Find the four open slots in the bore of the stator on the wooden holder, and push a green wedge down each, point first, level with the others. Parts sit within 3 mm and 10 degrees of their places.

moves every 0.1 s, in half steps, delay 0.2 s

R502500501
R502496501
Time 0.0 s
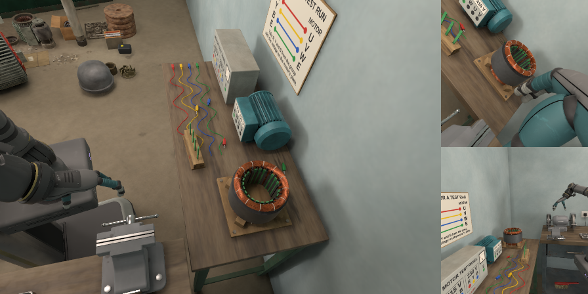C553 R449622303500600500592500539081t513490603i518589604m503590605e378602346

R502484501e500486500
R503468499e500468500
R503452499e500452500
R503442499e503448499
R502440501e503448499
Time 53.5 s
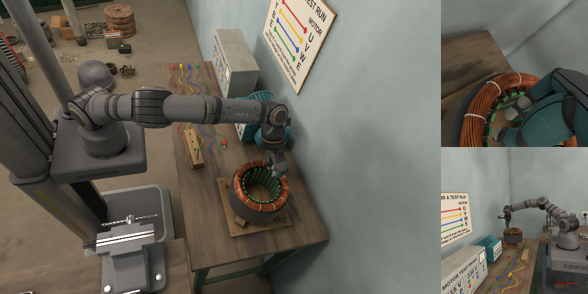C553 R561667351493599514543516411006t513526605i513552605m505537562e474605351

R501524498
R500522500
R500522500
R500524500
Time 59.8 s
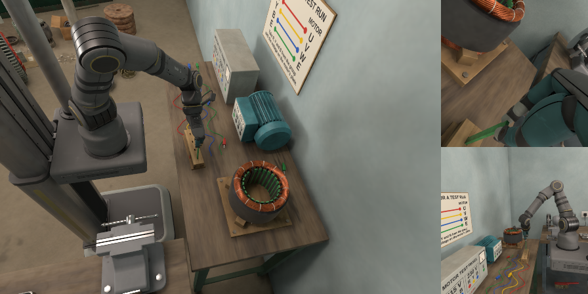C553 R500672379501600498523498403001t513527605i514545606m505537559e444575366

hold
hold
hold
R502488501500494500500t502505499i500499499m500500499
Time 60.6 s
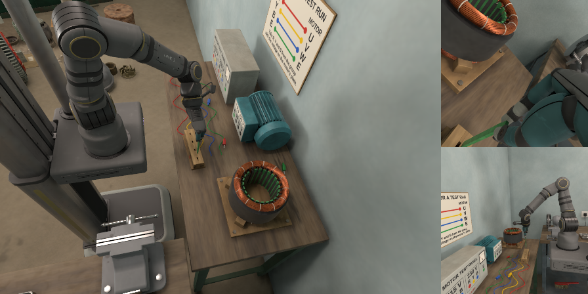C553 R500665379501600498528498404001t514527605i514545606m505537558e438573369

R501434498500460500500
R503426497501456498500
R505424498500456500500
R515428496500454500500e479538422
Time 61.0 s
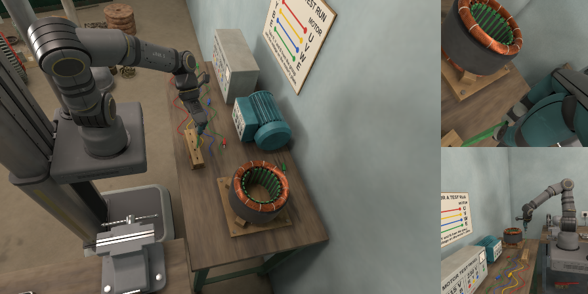C553 R500654379501600498551498414001t514527605i514545606m505537558e431577352

R529434496498454499500e489534438
R554444492500456500500e504526458
R585456489500458500500e519514482
R609472484500460500500e536506499
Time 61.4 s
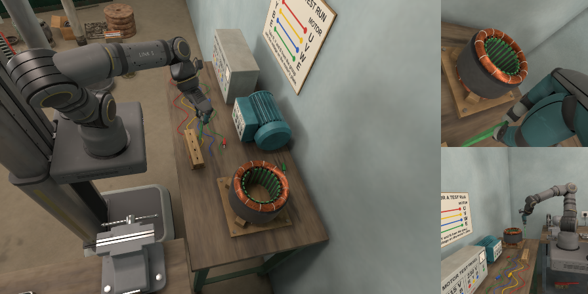C553 R505641379502600498573497432001t514527605i514545606m505537558e428583340

R625488478499462497500e550504506
R625496474499462497500e557512500
R620500470502460496500e559526488
R605502465502458496500e550538473
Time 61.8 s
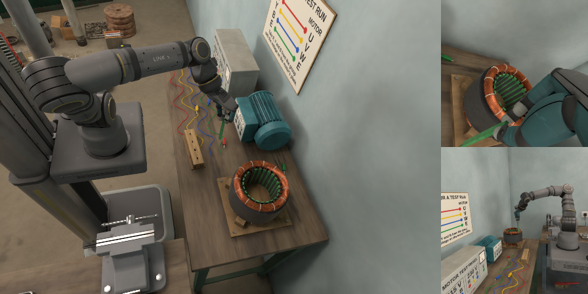C553 R522638376502600499586498448001t514527605i514545606m505537558e434583341

R586502463502456496500
R566502462502454496500
R550502464502454496500
R537502464502454496500
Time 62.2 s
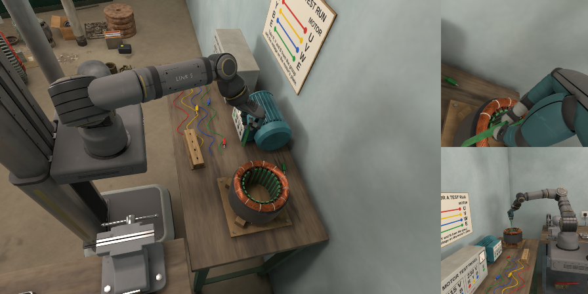C553 R539638370503600500596497472001t514527605i514545606m505537558e443589337

R526500463501454498500
R517500464501454498500
R509500462501454498500
R504500462503454499500t499506499i500500499e504562462
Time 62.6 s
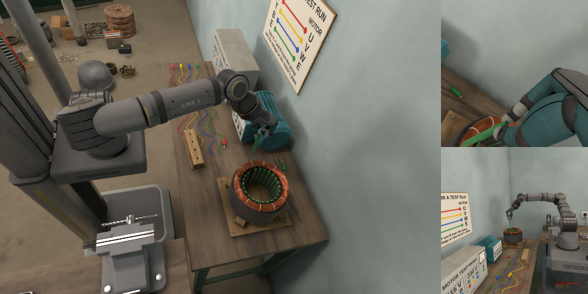C553 R546638364504600502600496500001t514527605i514545606m505537558e446598330

R499500464503454499500e506562468
R498514471503460499500e505550476
R498534477501470498500e500530485
R498546486500482500500e493510492
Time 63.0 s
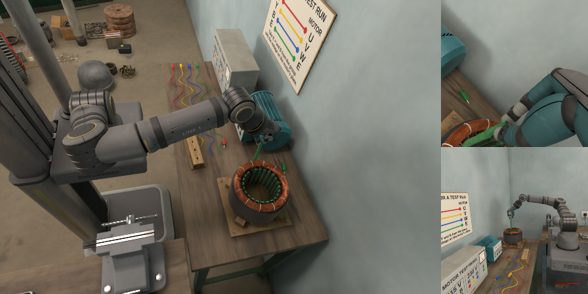C553 R546638357504600505595495531001t513527605i514545606m505537558e447610322

R499546493e493500497
R499534497
hold
hold
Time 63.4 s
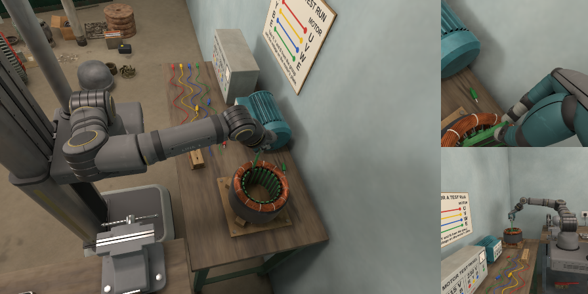C553 R546646355504600505592495538001t513527605i514545606m505537558e446612321

hold
R502500501t501506498i500500499
R502506501498498504500
R504514502499496506500
R502520501499496506500
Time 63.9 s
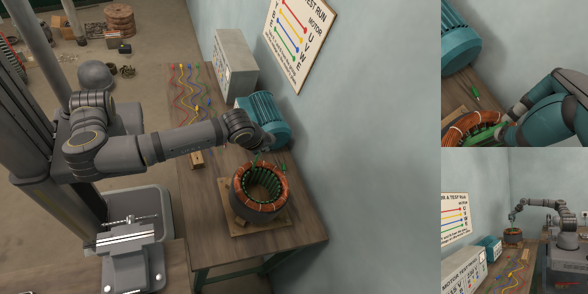C553 R546647355504600505592495538001t513527605i514545606m505537558e446612321

R502522501
R502522501
R502524501e499496502
R502538501e499494502
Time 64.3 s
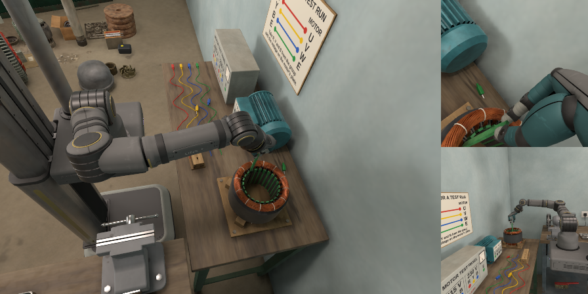C553 R546650355501600505592498540001t513528605i514545606m505537558e447613321

R500552500
R501566498
R500570500e502510496
R500564500e504500502
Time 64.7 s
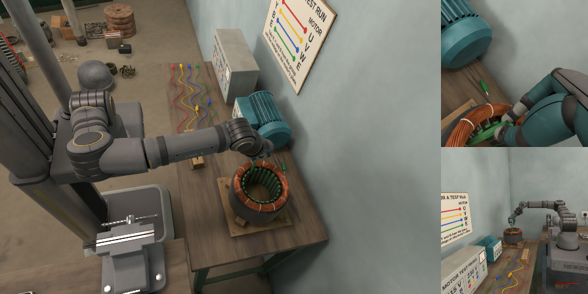C553 R546656355501600504592498540001t513528605i514545606m505537558e447613321

R500550500
R500530500
hold
hold
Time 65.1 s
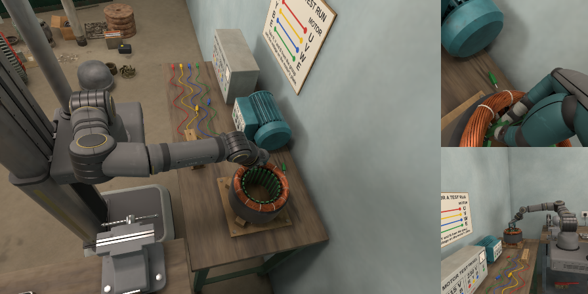C553 R546668354500600504592498540001t513528605i514545606m505537558e448614321

hold
Rt501504499
Rt500501500
Rt500499500i500501500
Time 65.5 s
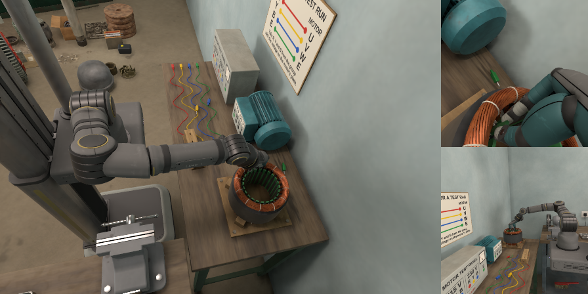C553 R546669354501600504592498540001t513528605i514545606m505537558e448614321

Rt500499500i500502501
Rt500499500i499503501
Rt500498500i499504501
Rt500495500i499507500m500500501
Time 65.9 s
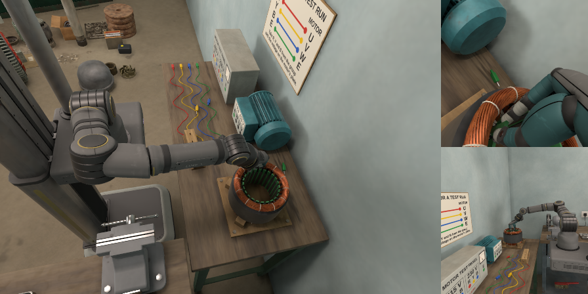C553 R546669354501600504592498540003t513526605i514546606m505537558e448614321

Rt500497499i499507499m500500503
Rt500500499i500505499
Rt500503499i500502498m500500503
Rt500503500
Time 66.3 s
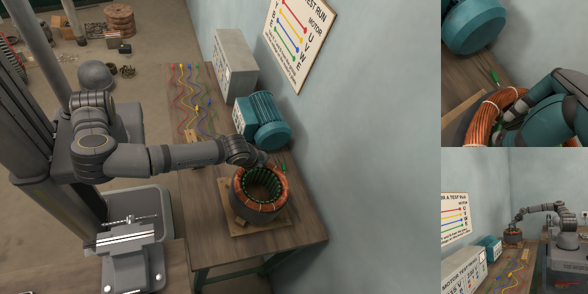C553 R546669354501600504592498540009t513522605i513551607m505537560e448614321

hold
Rm500500501
R500498500
R500496500499502502500
R503490499498508504500
R504486500497516505500
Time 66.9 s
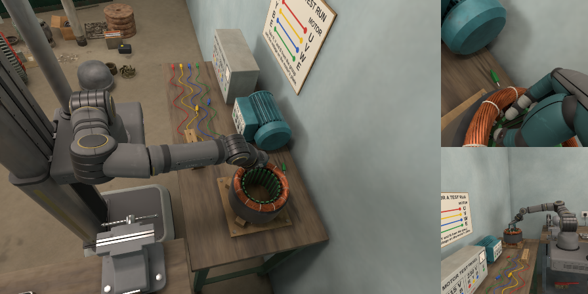C553 R546669354501600504592498540007t513526604i513553605m505537562e448614321

R507488499494526508500
R507494499493534510500
R509500500494540513500
R510500498496542514500
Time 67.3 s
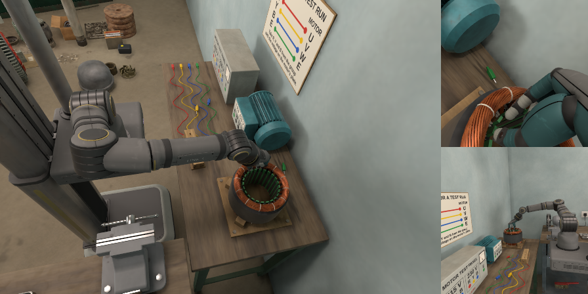C553 R547667354498600503595501532007t513526604i513553605m505537562e448610323

R510500498496542514500
R510500498496542514500
R510500498496542514500
R510500498498540514500
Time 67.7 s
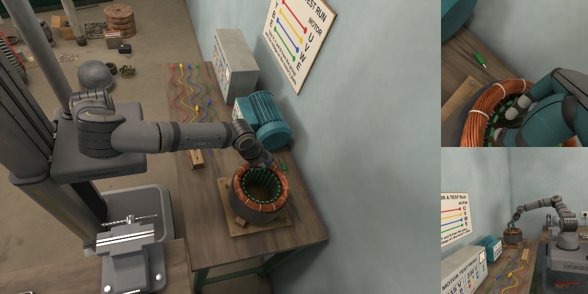C553 R548667354489599502599511505007t513526604i513553605m505537563e453601331

R508508497499534513500
R505518498499528511500
R503522497
R501524498
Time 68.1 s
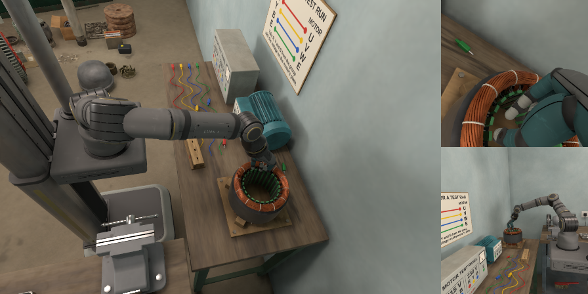C553 R549668353482598504597518484006t513526604i513553605m505537563e457599336

R500522500500502500500
R500524500
R500524500t500501500
hold
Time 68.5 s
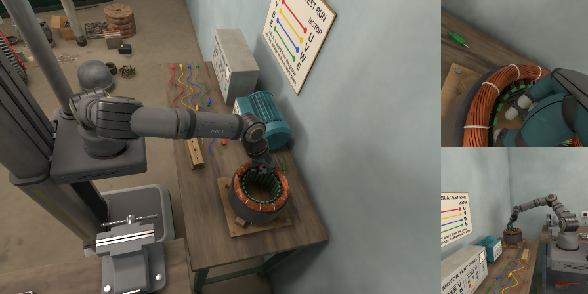C553 R550671353480598505595520476007t513525604i513553605m505537563e460600337

hold
R498520499
R498504499t501502500
R498484499
R500468500
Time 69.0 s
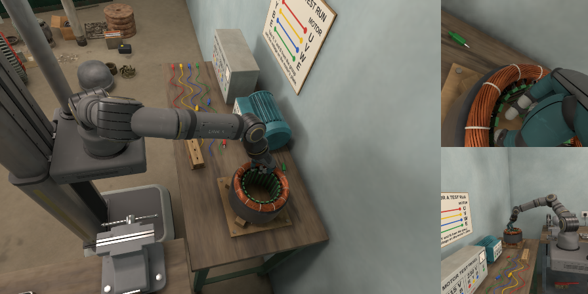C553 R550671353480598505595521476007t512525604i513553605m505537563e460600337

R500458500
R500468500
Rt500499500
hold
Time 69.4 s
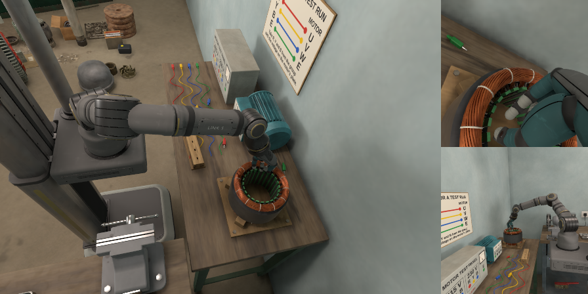C553 R549666353480598505595521476005t513527604i513553605m505537563e459599337

hold
R500484500t500496500i500503500
R498468499t500491500i500509500
R489446490499500497500t500486500i500514500
R477434483497500492500t500483500i500517500
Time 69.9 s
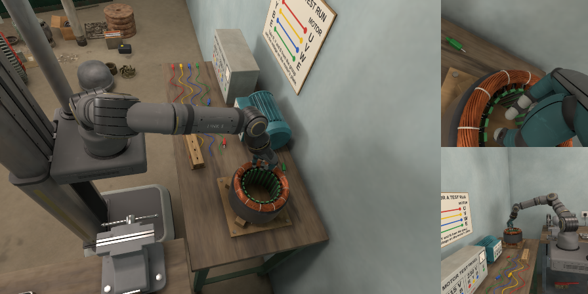C553 R549664353480598505595521476007t513525604i513553605m505537563e458598338

R458426467496500485500t500484500i500516500
R441430455494500480500
R437438451495500478500t500494500
R443450456494500480500
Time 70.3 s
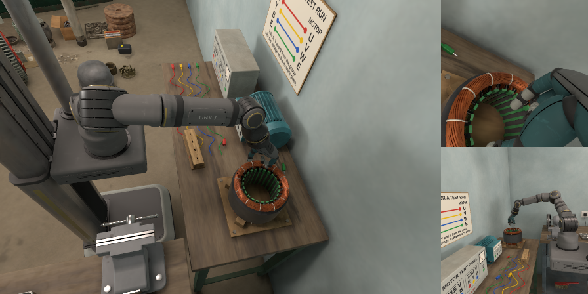C553 R545652349486599503596514476036t513506604i513573605m505537563e446590337

R457464469496500485500
R471474478498500490500
R484486488
hold
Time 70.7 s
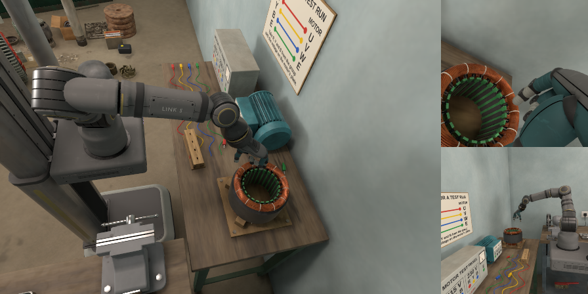C553 R536643342499600500597501476042t513502604i513576605m505537563e432585338

hold
hold
hold
hold
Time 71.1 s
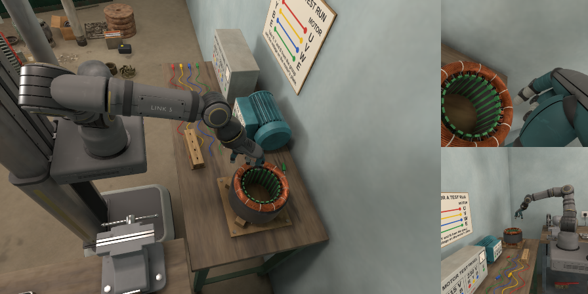C553 R534642341500600500597500476042t513502604i513576605m505537563e431585338

R502500501498500499500
hold
hold
hold
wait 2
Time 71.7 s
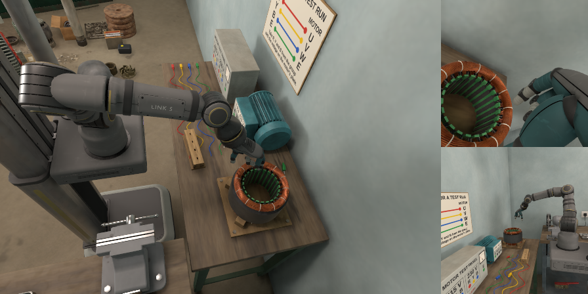C553 R534642341500600499597500476042t513502604i513576605m505537563e431585338

hold
hold
hold
hold
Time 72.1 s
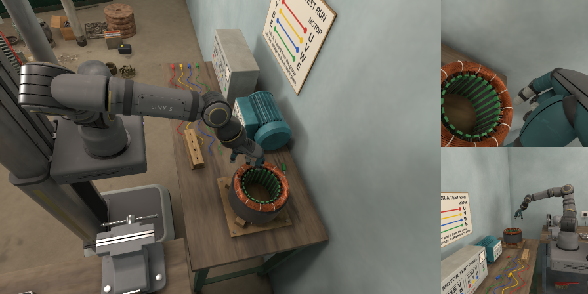C553 R534642341500600499597500476042t513502604i513576605m505537563e431585338

hold
hold
hold
hold
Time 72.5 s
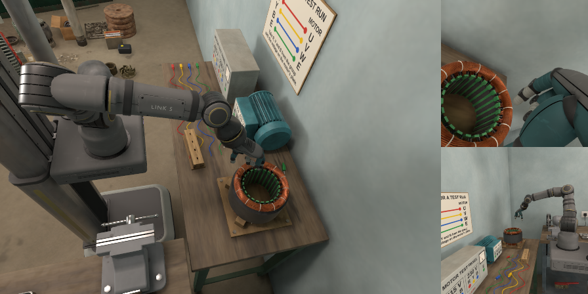C553 R534642341500600499597500476042t513502604i513576605m505537563e431585338

done
